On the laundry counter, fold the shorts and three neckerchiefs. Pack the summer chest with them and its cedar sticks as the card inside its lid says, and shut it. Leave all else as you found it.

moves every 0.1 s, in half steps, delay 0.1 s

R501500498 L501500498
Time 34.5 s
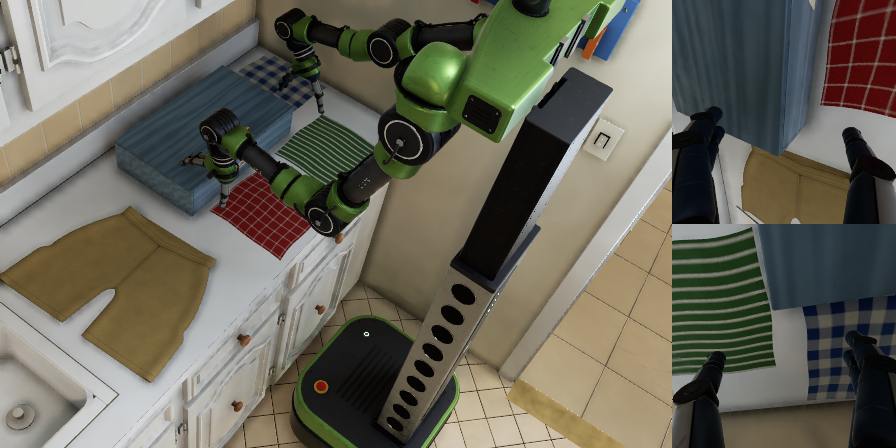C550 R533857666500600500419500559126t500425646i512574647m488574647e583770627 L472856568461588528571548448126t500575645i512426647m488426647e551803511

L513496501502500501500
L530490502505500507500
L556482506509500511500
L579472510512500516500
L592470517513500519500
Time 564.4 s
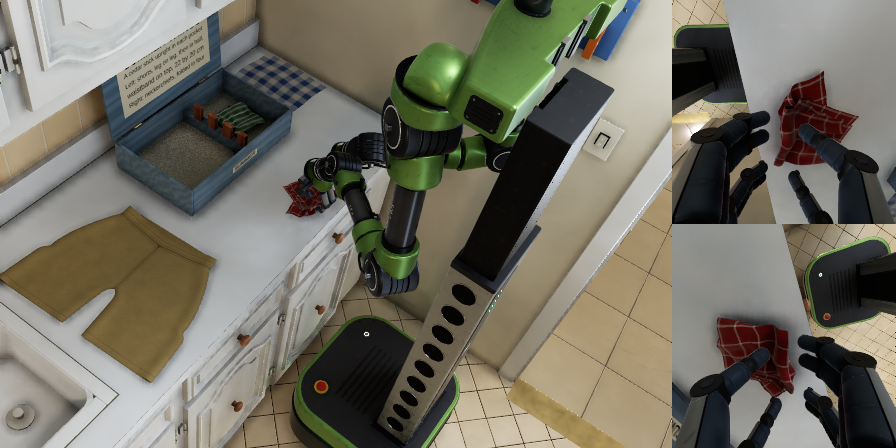C550 R560868590495600502568505427030t500475645i512523647m488523646e660807581 L545868574504599510425496566031t500525645i512476646m488476647e583807475

R459480525497496495500t500499500i500501500m500501500 L454480486489490501500t500501500i500499500m500499500
R459480525497496495500 L452480488489488501500
R459480525498496493500t500499500i500501500m500501500 L452480488489488501500t500501500i500499500m500499500
R459480525498496493500 L452482488490488502500i500499500
R460480524497494495500 L454482486492488501500
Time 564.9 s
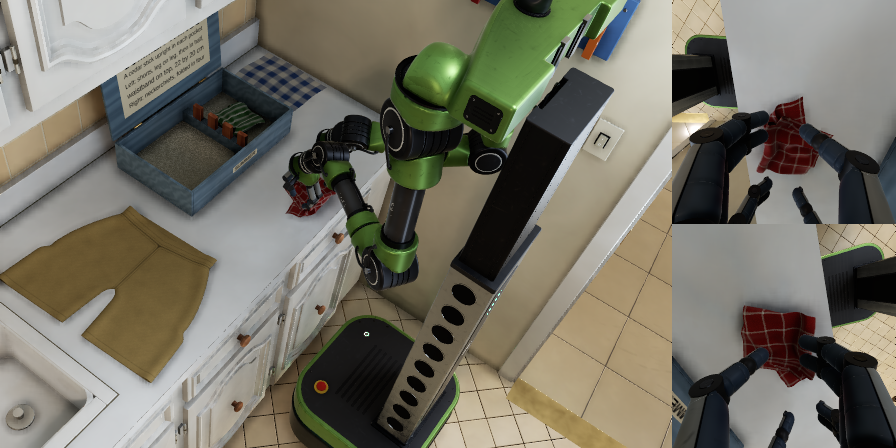C550 R550863596500600499570500429032t500474645i512524647m488524647e649808580 L534863571503600503420501560034t500526645i512475646m488475647e583808480

R467484522498496496500 L460484489492490501500
R476488516 L470488489492494501500
R486494509500498497500 L483494495494496500500
L494498498
hold
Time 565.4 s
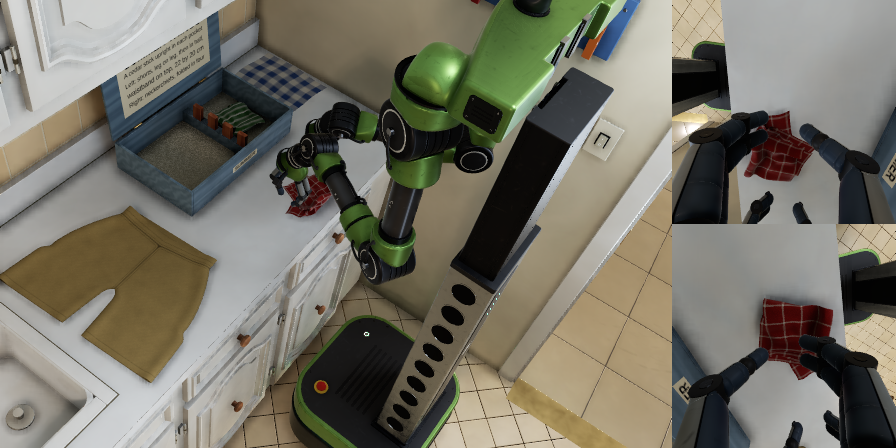C550 R545860599502600498572497431033t500474645i512525647m488525647e642808580 L528861569503600498417503556034t500526645i512475647m488475647e582808484

hold
R502504501 L506510500502498501500
R503508503499502502500 L507518501502494501500t500499500i500501500m500501500
R503514505 L513530503500492500500
R505516510497502503500 L517538505500488500500
R505518510500502503500 L520544504500486500500t500496499i500503499m500503499
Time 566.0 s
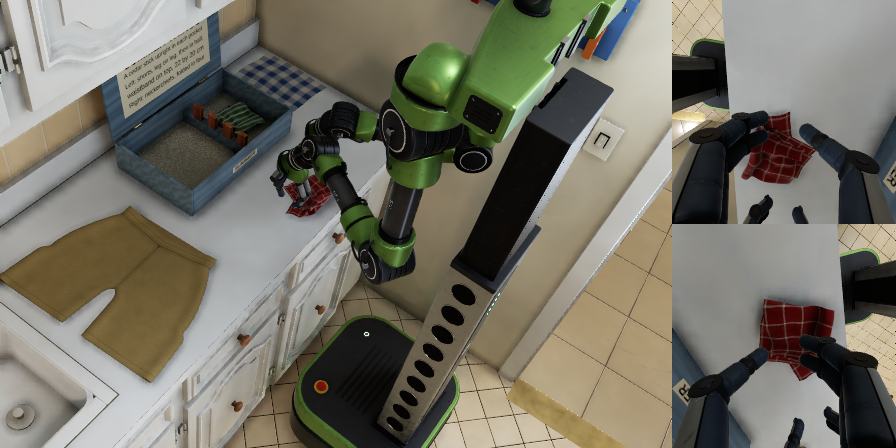C550 R545862600502600497571497430033t500474645i512525647m488525647e643808580 L530864570503600499415503553033t500525645i512475646m488476647e581808484

R506520511499504502500 L522546506500486500500t500499500i500500501m500501500
R505520510499504502500 L522546506500486500500t500497499i500502499m500503499
R504518511497504503500 L519544506500486500500t500501500i500499500m500499500
R503516508 L517538505500488500500i500501500m500500501
R503512505 L513530503500492500500t500501501m500500501
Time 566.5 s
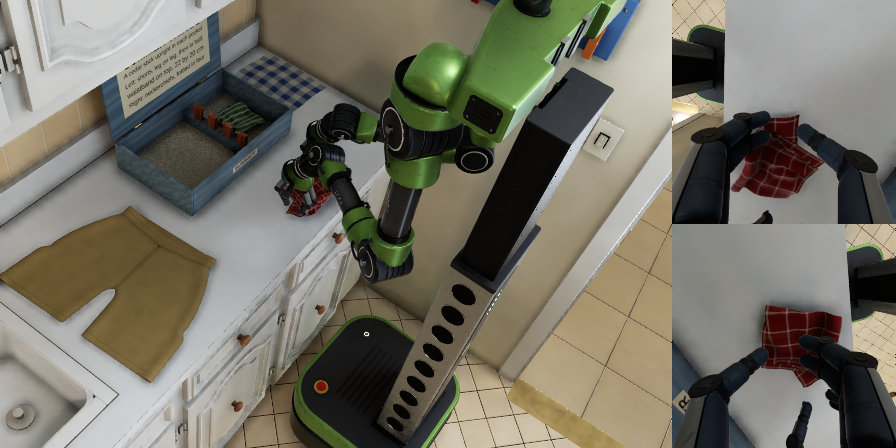C550 R546866602500600496570497428033t500474645i512525647m488525647e644808580 L534874571503600499410503543029t500523645i512477646m488478646e580808485

R503508503 L509518502
L504508501502498501500
hold
hold
hold
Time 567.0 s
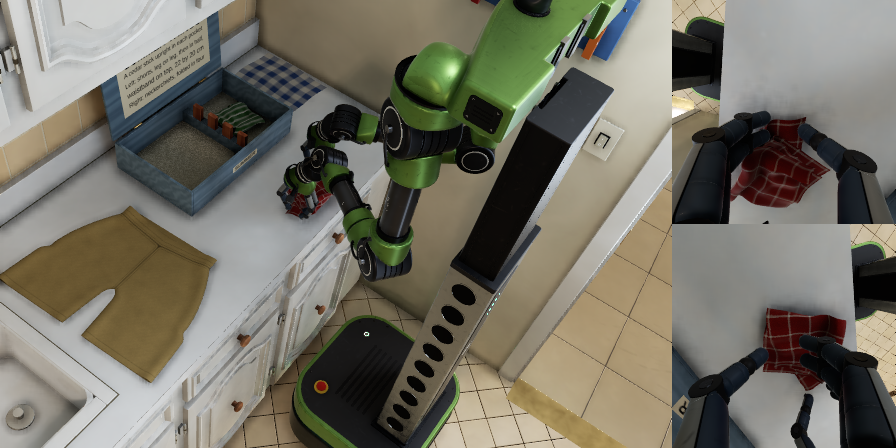C550 R547867603500600496569497428033t500474645i512525647m488525647e644808580 L535876571502600499409503541029t500524646i512477647m488478647e580808485

L501502498500504500500
L504504498500512500500
L507508498500520500500
L507514498500526500500
L506520500500522500500
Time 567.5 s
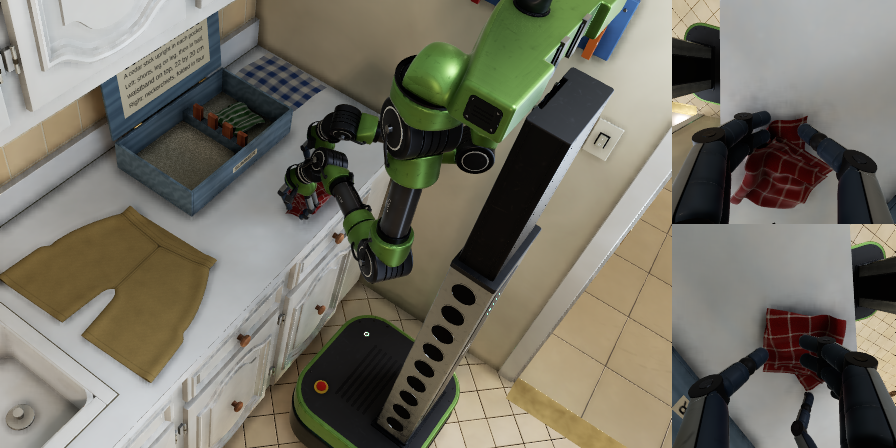C550 R547867603500600496569497428033t500474645i512525647m488525647e644808580 L536877571502600499413503550029t500524646i512477647m488478647e581808484

L503524500500516500500
L501518498
L501510498
hold
hold
L501504498
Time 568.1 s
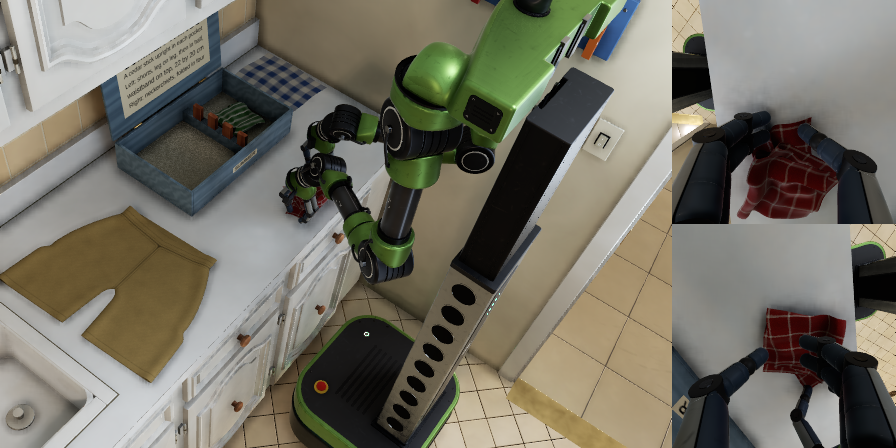C550 R547867603500600496569497428033t500474645i512525647m488525647e644808580 L536880571502600499417502556029t500524646i512477647m488478647e581808484

L501506498
L501508498
L501510498
L501512498
L501510498
L503508497t500498500i500501500m500503500
Lt500495499i500504499m500505499
L505508497t500492498i500506498m500507498
L507508495m500506498
